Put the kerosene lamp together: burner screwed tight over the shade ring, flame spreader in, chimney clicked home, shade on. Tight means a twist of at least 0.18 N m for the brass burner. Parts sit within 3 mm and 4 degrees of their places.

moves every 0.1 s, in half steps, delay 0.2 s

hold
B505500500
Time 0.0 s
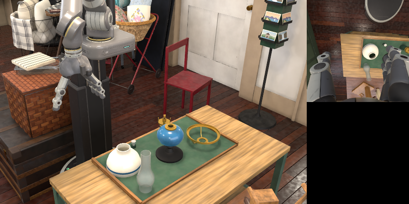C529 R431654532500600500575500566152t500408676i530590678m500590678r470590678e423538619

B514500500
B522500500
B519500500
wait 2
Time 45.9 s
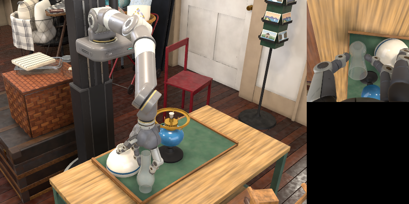C529 R496703496499600500430499572038t500466676i530620661m500528679r470622660e485603589

Rt500517493i500499500m500468486r500498502
Rt500525489i500496503m500456478r500494505
Ri500495504m500459480r500492506
Rt500526490i500496503m500458480r500492506
R500496500i500497502r500493505
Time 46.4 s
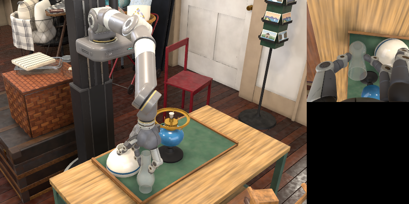C529 R496704496499600500430499572033t500470676i530615665m500526678r470619662e485603589

R500476500r500493505
R500450500
R500422500i500501499
R499404502r500499500
R502396504
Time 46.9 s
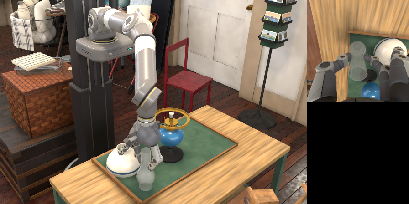C529 R496698496500600500431500572032t500471676i530606671m500526678r470608670e485600589

R503396510
R508400520i500504497r500496502
R516406533r500494503
R526414550
R531424564r500495503
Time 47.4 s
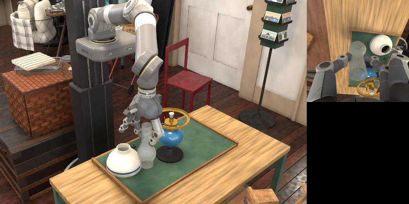C529 R497671498500600500430500572032t500471676i530603673m500526678r470606671e486584595

R534436573r500495502
R537446580
R539456586
R541462588r500498501
R543470592
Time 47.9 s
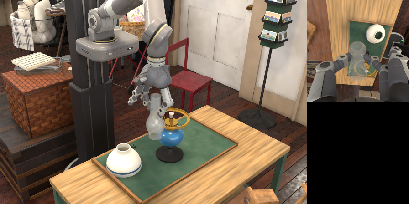C529 R505651515500600500430500572032t500471676i530602674m500526678r470597675e493564612

R545480593
R545488593
R541496588
R532504566
R520514544
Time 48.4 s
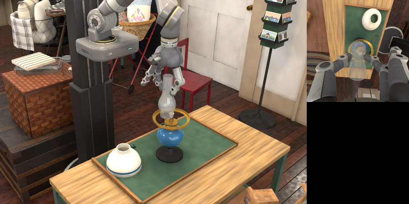C529 R517644540500600500430500572032t500471676i530602674m500526678r470595676e497550634

R509518519
R502516504
hold
hold
hold
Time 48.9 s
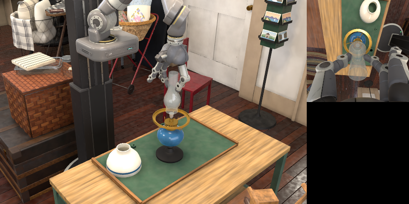C529 R522647551499600500430500572032t500471676i530602674m500526678r470595676e499547642

R500518503
R500536503
R502544501
R500540500
R499534502
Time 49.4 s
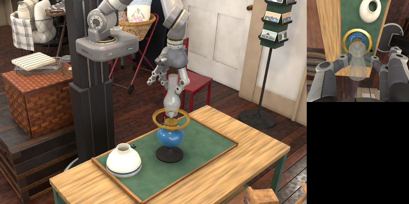C529 R522651551499600500430499572032t500471676i530602674m500526678r470595676e500548641

R499528502
R500520500
R500514500
R500518500
R502524501
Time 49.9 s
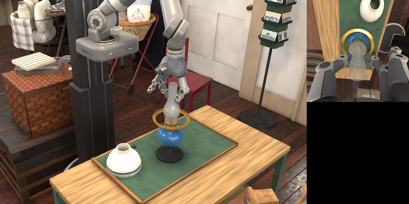C529 R522660551499600500430500572032t500471676i530602674m500526678r470595676e502551639

R502528501
R500530503
R500530503
R500528503
R500518503
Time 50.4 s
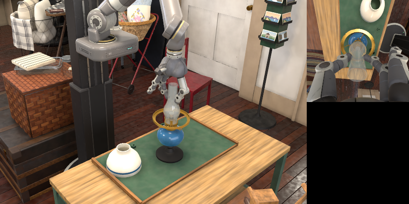C529 R522660551500600499430500572032t500470675i530602674m500526677r470595676e502552639

R500508503
R502502501
R502496501
hold
R502496501
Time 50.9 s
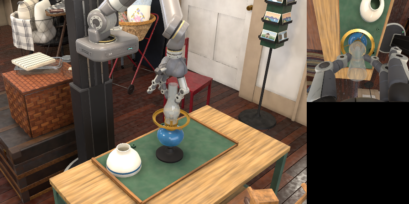C529 R522660551500600500430500572032t500470675i530602674m500525677r470595676e502552639

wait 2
R500498500t500514496i500503498m500478493
R500500500t500500499i500501500m500499500
R502500501500498500500t500498500m500501500
Rt500497500m500502500
Rt500497500m500503500
R499494502t500492500i500507496m500509499r500508496
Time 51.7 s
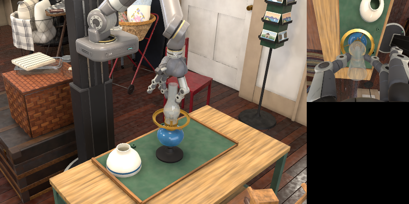C529 R522660551499600500430499571036t500468675i530601674m500527678r470595676e502552639

R499464502t500484500i500513491m500518499r500517491
R498432499t500478500i500511492m500523500r500519489
R491416496t500474500i500510493m500526500r500516489
R482418495t500482500i500512491r500513490
R466444486i500510492m500510500r500510492
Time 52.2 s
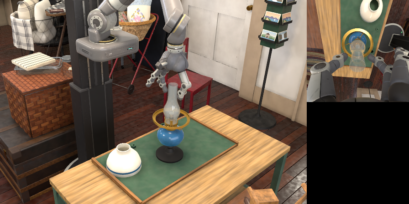C529 R522652551499600500430500571066t500454676i530612668m500544678r470609669e500548641

R447478478i500506494r500507494
R432518472r500504497
R424546469i500503497
R426562470r500501499
R428570471
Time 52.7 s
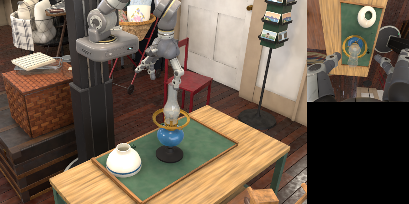C529 R511641547499600500430499571101t500437676i530621660m500561678r470624658e493544639

R432576472498502499500
R435580474i500505496r500504497
R438580476
R441582476i500503497r500503497
R443586477
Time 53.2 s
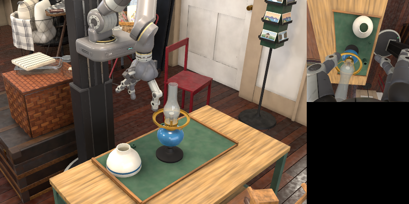C529 R491661539500600501430500572101t500437676i530622659m500561678r470622660e492550627

R446588479
R452588481
R458586483
R472574488
R485554494
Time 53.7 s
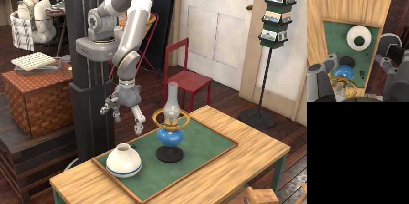C529 R476685532500600501430499572101t500437676i530625656m500561678r470625657e491561613

R496534499
R497520500
hold
hold
R502500501
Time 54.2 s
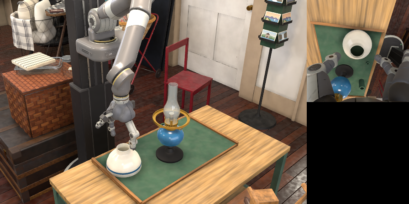C529 R472699531500600500430500572101t500437676i530625656m500561678r470625657e490569606

hold
R502504501t500504500m500496500
R500522500t500512500m500488500
R500538500
R500540500t500509500m500488500
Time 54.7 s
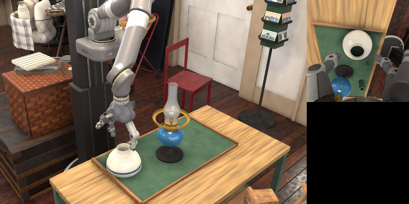C529 R472699531500600500430500572101t500437676i530625656m500561678r470625657e490569606

R500530500t500505500m500488500
R499520502t500504500m500488500
R500512500t500511500m500488500
Rt500512500m500488500
R500502500t500512500m500495500
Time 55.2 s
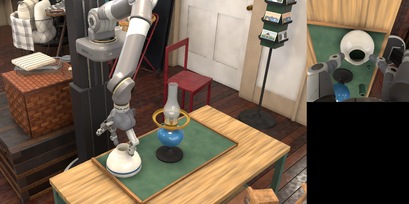C529 R472708531500600500430500572071t500449676i530625656m500543678r470625657e491574603

Rt500512500m500499500
Rt500503499i500498502m500492498r500498501
Rt500508498i500493506m500480495r500493506
Rt500513496m500469490r500493506
Rt500515496i500493506r500492506
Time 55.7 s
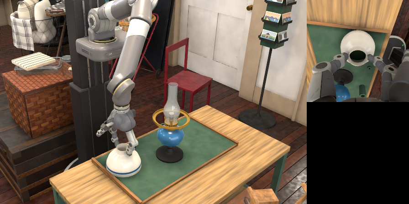C529 R472709531500600500430500572053t500460676i530625657m500537679r470624657e491575603

Rt500518496i500492506m500472491r500492506
R500496500i500492506r500492506
R500476500i500492506r500492505
R500450500i500492505r500492505
R500420500i500492505r500492505
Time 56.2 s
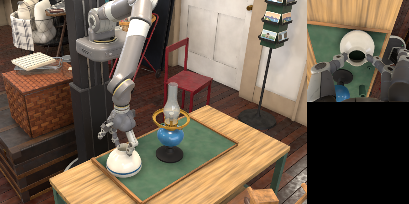C529 R472709531500600500430500572051t500459676i530614666m500533678r470613666e491574603

R499400502i500494504r500492505
R500394500i500493504r500492504
R500394500i500495502r500493504
R500394500i500498501r500494503
R500394500i500498501
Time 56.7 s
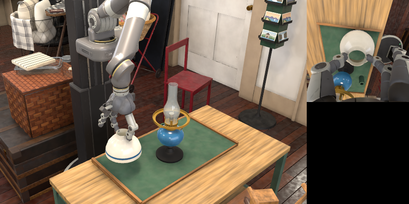C529 R472687531500600499430500572051t500459676i530604673m500533678r470601674e489562610

R500394500i500496502
R500394500i500497501
R503394500
R506396502i500498501
R514398505
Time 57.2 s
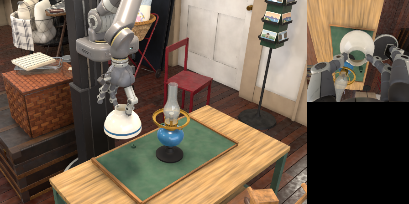C529 R472658531500600499430500572051t500459676i530597675m500533678r470595676e485549621

R527402510
R543408516
R555414522
R565422526
R572432529
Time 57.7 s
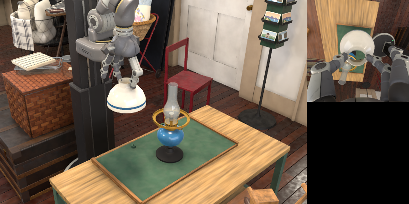C529 R478631533500600500430500572051t500459676i530596676m500533678r470595676e481540630

R580442532
R585452536
R589464536
R591474537
R589494536
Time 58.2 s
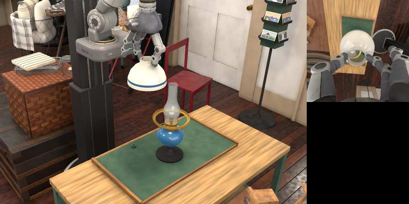C529 R498613542500600500430500572051t500459676i530595676m500533678r470595676e483537639

R580510532
R555526522
R528536512
R508530506
R502518501
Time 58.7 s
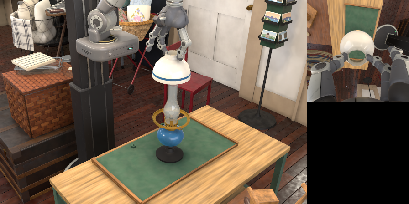C529 R520613551499600500430500572051t500459676i530595676m500533678r470595676e490539644

hold
hold
hold
hold
R500532500
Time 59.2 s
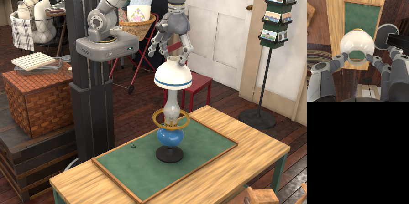C529 R521618551500600500430500572051t500459676i530595676m500533678r470595676e491540645

R500568500
R500584500
R500584500
R499586502
R500586500
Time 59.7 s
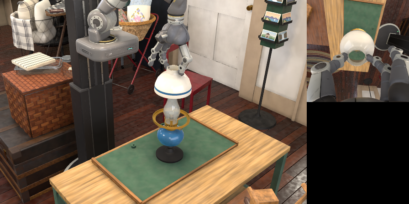C529 R522630551500600500430500572051t500459676i530595676m500533678r470595676e494542644

R500586500
R498582499
R499564502
R499546502
R498528499
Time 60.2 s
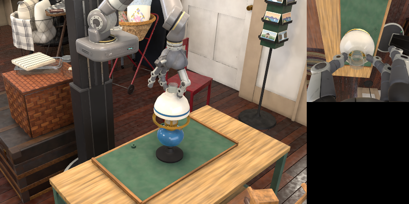C529 R521654551500600500430499572051t500459676i530595676m500533678r470595676e500549641

R497516500
hold
hold
R500502500
hold
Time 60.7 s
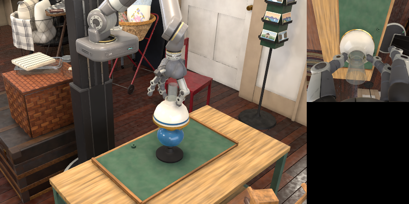C529 R521662551500600500430500572051t500459676i530595676m500533678r470595676e502552639

Rt500514497m500479494
Rt500505499m500493498
Rt500499500m500501500
R500502500500498500500t500498500m500502500
Rt500497500m500503500
Rt500496500m500503500
R500494500t500487500i500514492m500515500r500514492
R500462500t500480500i500517490m500522500r500517491
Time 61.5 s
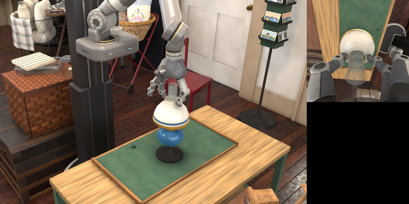C529 R521662551500600500430500571056t500457676i530595676m500536678r470595676e502552639

R500426500t500475500i500517490m500527500r500517490
R498402503t500472500i500516489m500527500r500516489
R494396508t500472500i500513490m500527500r500512491
R482402526t500478500i500509492m500523500r500510492
R468412546i500505495m500517499
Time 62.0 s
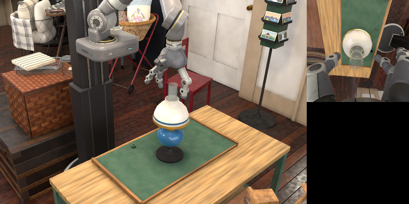C529 R521648551500600500430500571110t500432676i530615665m500565679r470614666e498547642

R455428564r500503497
R447446578502502501500t500495500
R442464586
R441478588i500501500r500503497
R445492578r500504496
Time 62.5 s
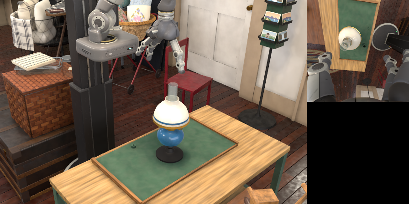C529 R512626565501600499430501572152t500409676i530624657m500590678r470623659e483531657

R453502567t500501500
R462512554
R473524538
R484526523
R496516509
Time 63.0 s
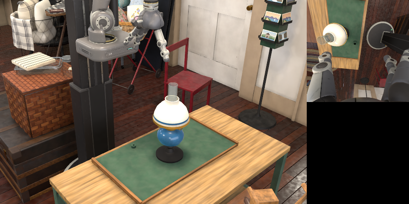C529 R498624585501600499430501572152t500408677i530625657m500590678r470622660e454520666

R500504503
hold
hold
hold
hold
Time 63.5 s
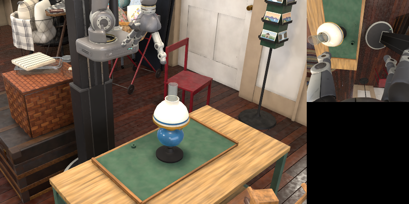C529 R496628588500600500430500572152t500407676i530625657m500590678r470622660e450520666

hold
hold
hold
hold
hold
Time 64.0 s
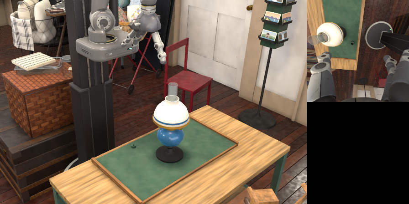C529 R496628588500600500430500572152t500407676i530625657m500590678r470622660e450520666

hold
hold
hold
hold
hold
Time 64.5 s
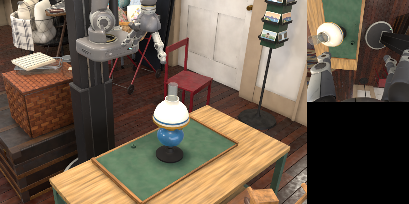C529 R496628588500600500430500572152t500407676i530625657m500590678r470622660e450520666

done
